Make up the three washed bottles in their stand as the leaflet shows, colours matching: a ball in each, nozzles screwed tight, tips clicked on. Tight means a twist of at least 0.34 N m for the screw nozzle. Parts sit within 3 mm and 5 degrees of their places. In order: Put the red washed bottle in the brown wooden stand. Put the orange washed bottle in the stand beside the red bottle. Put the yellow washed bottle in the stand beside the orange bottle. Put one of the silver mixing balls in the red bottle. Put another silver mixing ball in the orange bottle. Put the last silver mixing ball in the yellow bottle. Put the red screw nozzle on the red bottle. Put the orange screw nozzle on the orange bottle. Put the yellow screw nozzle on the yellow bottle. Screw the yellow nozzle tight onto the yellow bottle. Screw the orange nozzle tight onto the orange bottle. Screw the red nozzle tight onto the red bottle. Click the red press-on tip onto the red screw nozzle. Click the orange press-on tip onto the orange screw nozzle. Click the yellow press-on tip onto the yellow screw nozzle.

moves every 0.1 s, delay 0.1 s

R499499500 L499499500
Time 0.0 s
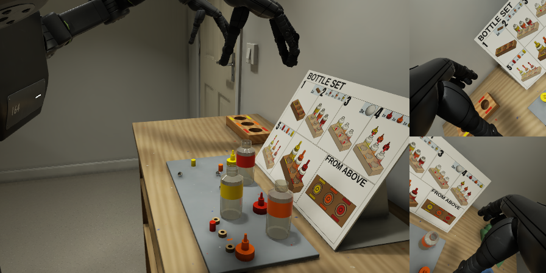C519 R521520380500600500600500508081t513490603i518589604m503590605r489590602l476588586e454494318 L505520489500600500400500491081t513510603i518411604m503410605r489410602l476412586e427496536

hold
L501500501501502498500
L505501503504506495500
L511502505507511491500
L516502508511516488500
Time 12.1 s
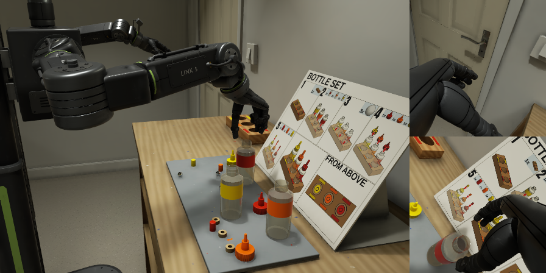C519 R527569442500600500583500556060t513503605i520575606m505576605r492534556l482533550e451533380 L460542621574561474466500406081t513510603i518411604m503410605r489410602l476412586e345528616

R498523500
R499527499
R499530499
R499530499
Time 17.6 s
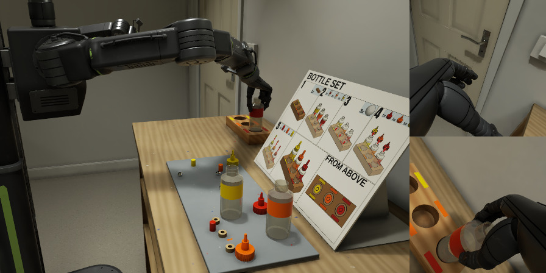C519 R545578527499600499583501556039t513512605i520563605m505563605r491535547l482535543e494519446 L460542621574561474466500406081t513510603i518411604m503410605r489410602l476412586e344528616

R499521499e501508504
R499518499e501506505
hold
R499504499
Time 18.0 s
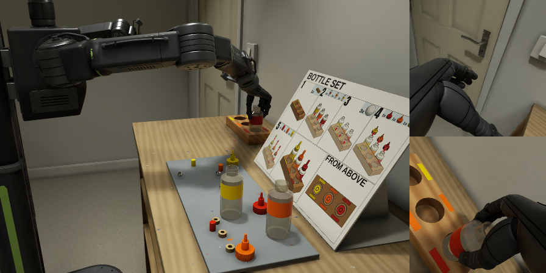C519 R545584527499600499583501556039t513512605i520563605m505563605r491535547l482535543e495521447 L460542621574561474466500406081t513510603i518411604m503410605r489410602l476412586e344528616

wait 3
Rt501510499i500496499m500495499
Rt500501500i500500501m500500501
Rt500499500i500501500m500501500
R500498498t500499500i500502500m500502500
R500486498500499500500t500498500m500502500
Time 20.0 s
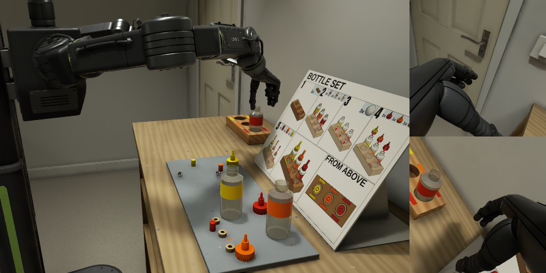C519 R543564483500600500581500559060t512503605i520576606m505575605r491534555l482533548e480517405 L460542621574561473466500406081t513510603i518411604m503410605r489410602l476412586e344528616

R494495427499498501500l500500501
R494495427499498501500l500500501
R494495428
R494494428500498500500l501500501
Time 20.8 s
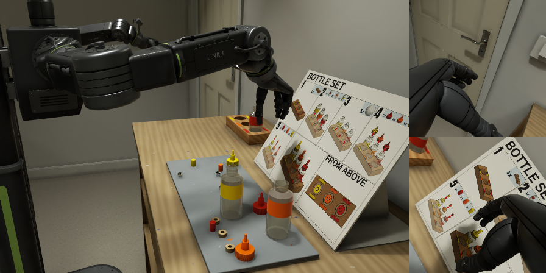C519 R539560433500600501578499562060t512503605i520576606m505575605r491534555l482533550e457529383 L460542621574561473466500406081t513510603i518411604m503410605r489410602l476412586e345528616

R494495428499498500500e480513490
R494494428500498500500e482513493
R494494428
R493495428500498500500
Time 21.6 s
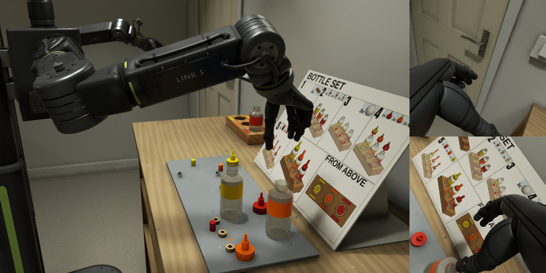C519 R536559391500600501576499565060t512503605i520576606m505575605r491534555l482533550e449534379 L460542621574561474466500406081t513510603i518411604m503410605r489410602l476412586e345528616

R498533487
R498523495
hold
hold
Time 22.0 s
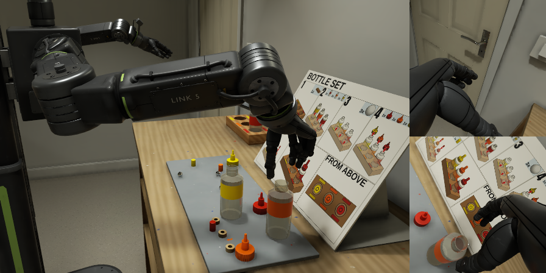C519 R536569386499600501575500566060t512503605i520576606m505575605r491534555l482533550e448535379 L460542621574561474466500406081t513510603i518411604m503410605r489410602l476412586e345528616

R499500500
hold
hold
R500507502500500499500
R500515503
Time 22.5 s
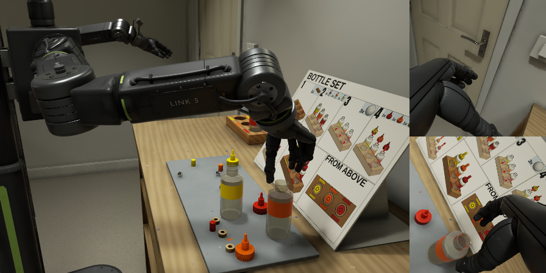C519 R536570386500600500575500566060t512503605i520576606m505575605r491534555l482533550e448535379 L460542621574561474466500406081t513510603i518411604m503410605r489410602l476412586e345528616

R500522503
R500526501
R499529500e500505500
R499529500e499507501
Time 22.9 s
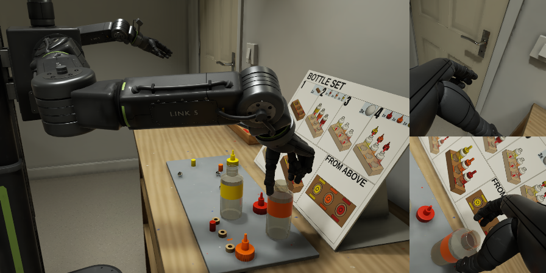C519 R536578387500600500575500566060t512503605i520576606m505575605r491534555l482533550e447536378 L460542621574561474466500406081t513510603i518411604m503410605r489410602l476412586e345528616

R499521500e499506501
Re501501500
hold
hold
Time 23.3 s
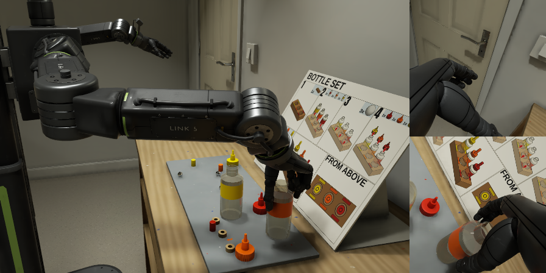C519 R536584387500600500575500566060t512503605i520576606m505575605r491534555l482533550e447537378 L460542621574561474466500406081t513510603i518411604m503410605r489410602l476412586e345528616

hold
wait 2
Rt500503500i500496500m500495500
hold
Rt500503500m500495500
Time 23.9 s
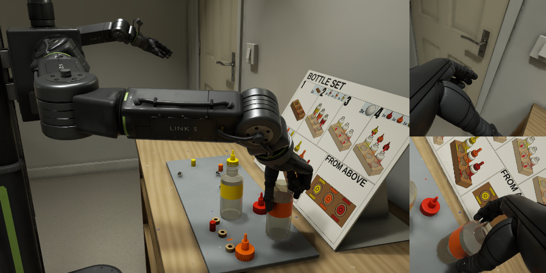C519 R536584387500600500575500566057t512504605i520574606m505573605r491534555l482533550e447537378 L460542621574561474466500406081t513510603i518411604m503410605r489410602l476412586e345528616

Rt500503500i500496500m500495500
Rt500503500i500496500m500495500
Rt500503500i500496500m500495500
Rt500503500i500496500m500495500
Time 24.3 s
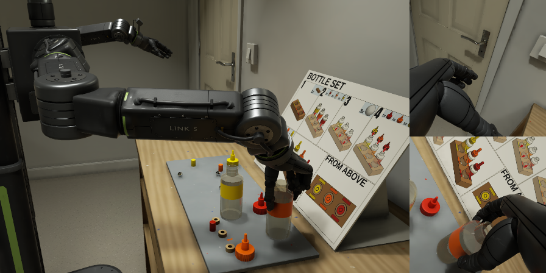C519 R536584387500600500575500566047t513508605i520569606m505566606r491534555l482533550e447537378 L460542621574561474466500406081t513510603i518411604m503410605r489410602l476412586e345528616

Rt500503500i500495500m500494500
Rt500504500i500495500m500494500
Rt500499500i500494500m500500499
Ri500494500
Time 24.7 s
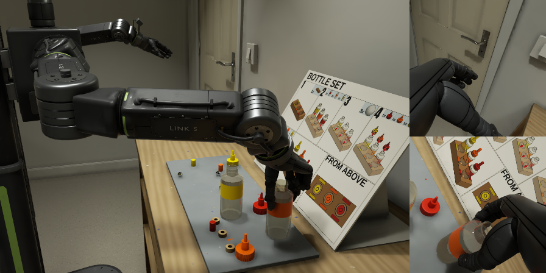C519 R536584387500600500575500566042t513509605i520564606m505562606r491534555l482533550e447537378 L460542621574561474466500406081t513510603i518411604m503410605r489410602l476412586e345528616

Rt500503499i500498499m500497499
Rt501512499i499497499m500493499r500500499l500500499
Rt501519498i499494499m500491498r500500497l500500498
R498491501t501520497i499492498m500491497
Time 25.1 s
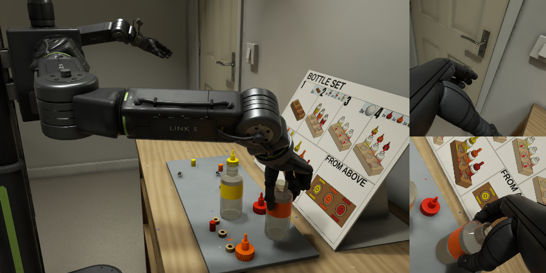C519 R536584387500600500575500566040t513509604i520562605m505561605r491534555l482533549e447537378 L460542621574561474466500406081t513510603i518411604m503410605r489410602l476412586e345528616

R498478501t501520497i499490498m499489497l501500498
R499464510r500500498l501500498
R500455523i499490498r500500498
R500457541r500500498l500500498
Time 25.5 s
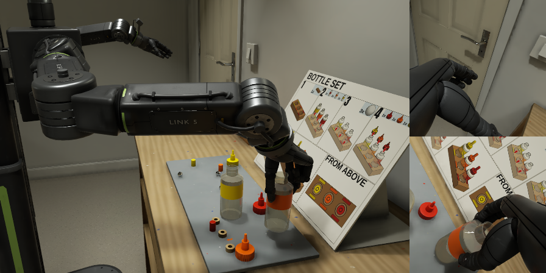C519 R536574390500600500575499566039t513510604i520562605m505560605r492534552l483533547e447536378 L460542621574561474466500406081t513510603i518411604m503410605r489410602l476412586e345528616

R500468555
R501478565r500500498l500500498
R501485570
R500488571
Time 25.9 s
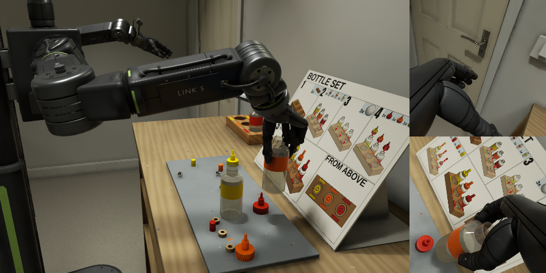C519 R537565409500600500576500565039t513510605i520562605m505560605r492534550l482533545e449534379 L460542621574561474466500406081t513510603i518411604m503410605r489410602l476412586e345528616

R500488572t500520497r500501498l500501499
R500489572
R501488572
R501488572
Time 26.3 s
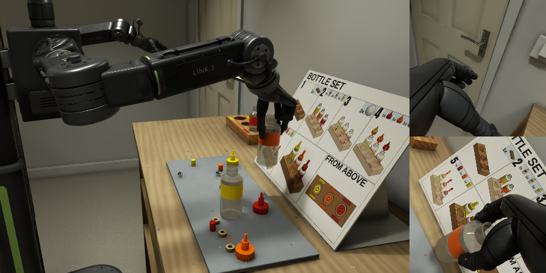C519 R538562433500600500576500565039t513510605i520561605m505560605r492535548l482534544e456530383 L460542621574561474466500406081t513510603i518411604m503410605r489410602l476412586e345528616

R501489572e531480522
R500489571e533476526
R500488571e534476529
R500488570500500499500e534476533
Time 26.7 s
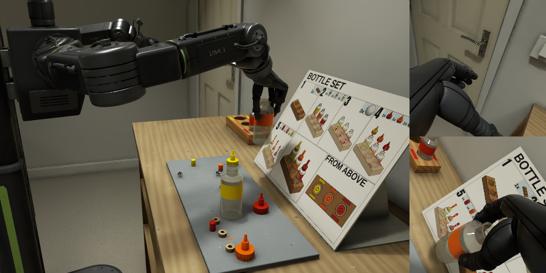C519 R538559454500600500575500566039t513510605i520561605m505560605r492535548l482534543e467523390 L460542621574561474466500406081t513510603i518411604m503410605r489410602l476412586e345528616

R501488571e535475539
R501489571
R501488571
R501488571
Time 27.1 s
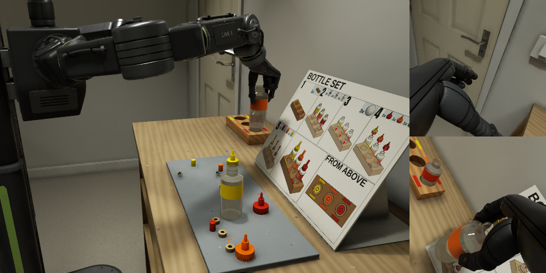C519 R539555481500600499576500566039t513510605i520561605m505560605r492535548l482534543e478515404 L460542621574561474466500406081t513510603i518411604m503410605r489410602l476412586e345528616

R500488571
R501489571e525482557
R501488571e521482560
R501488571e518485563
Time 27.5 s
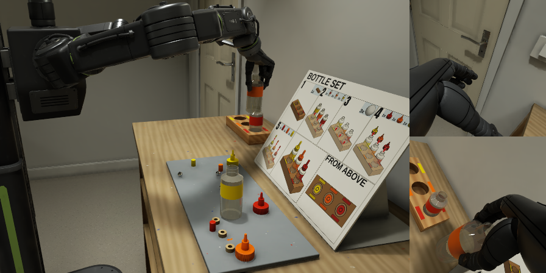C519 R539552501500600499575500566039t513510605i520561605m505560605r492535548l482534543e487508422 L460542621574561474466500406081t513510603i518411604m503410605r489410602l476412586e344528616

R501488571e514488566
R501491571e511493568
R501494571e507496570
R501507565e505505566
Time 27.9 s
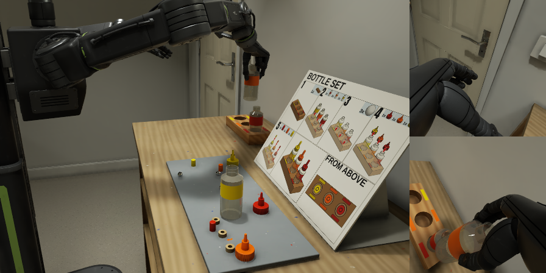C519 R540548528500600499575501566039t513510605i520561605m505560605r492535548l482534543e491505444 L460542621574561474467500406081t513510603i518411604m503410605r489410602l476412586e344528616

R501525556e503513557
R501544541e503522542
R501557523e504526526
R501559509e505527514
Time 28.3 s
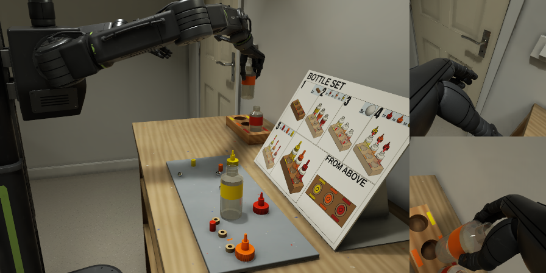C519 R540557544500600499575500566039t513510605i520561605m505560605r492535548l482534543e492510460 L460542621574561474467500406081t513510603i518411604m503410605r489410602l476412586e344528616

R501552501e504524506
R500537498
hold
R499508498
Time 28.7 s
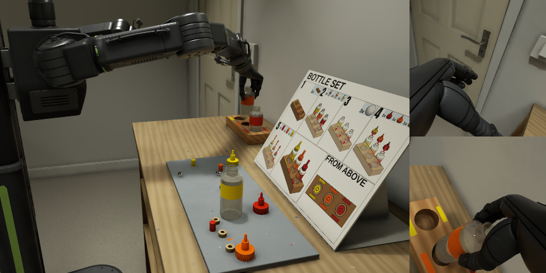C519 R541573545501600500575500566039t513510605i520561605m505560605r492535548l482534543e493516461 L460542621574561474466500406081t513510603i518411604m503410605r489410602l476412586e344528616

hold
hold
hold
Rt500520497m501489496r500501499l500501499
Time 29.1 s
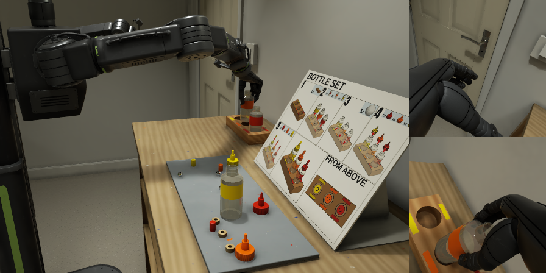C519 R541574545501600500575500566039t513510605i520561605m505560605r492535548l482534543e493517461 L460542621574561474466500406081t513510603i518411604m503410605r489410602l476412586e344528616

hold
R500499498
hold
R500499497
